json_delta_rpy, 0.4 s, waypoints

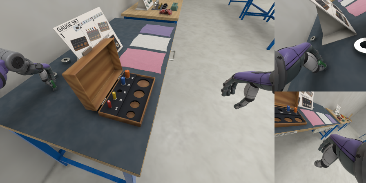R 456 -325 964, 0 0 -100, 99 17 0, 41, tips 15 19 125, 21 75 125, 4 74 126, -12 75 122. L 643 430 871, 0 0 -100, -99 -14 0, 10, tips 15 -34 124, 22 -60 126, 4 -57 125, -13 -52 122. Base. Head 0 46. Camera 175 0 1288, 70 0 -72, 0 -100 0

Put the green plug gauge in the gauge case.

{"right": {"position": {"x": 0.3, "y": 0.1, "z": 0.2}, "thumb": {"thumb_x": -0.1, "thumb_y": 0.1, "thumb_z": 0.0}, "middle": {"middle_x": 0.0, "middle_y": -0.1, "middle_z": 0.0}, "ring": {"ring_x": 0.0, "ring_y": 0.1, "ring_z": 0.0}}, "left": {"position": {"x": 0.0, "y": -6.9, "z": 64.8}, "rotation": {"roll": 0.0, "pitch": 0.2, "yaw": 0.3}, "grip": 0.00, "thumb": {"thumb_x": 2.0, "thumb_y": -12.6, "thumb_z": -3.5}, "index": {"index_x": -1.0, "index_y": 10.4, "index_z": -3.0}, "middle": {"middle_x": 0.3, "middle_y": 2.4, "middle_z": -1.0}, "ring": {"ring_x": 0.0, "ring_y": -0.2, "ring_z": 0.0}}, "head": {"pan": 0.0, "tilt": -0.1}}
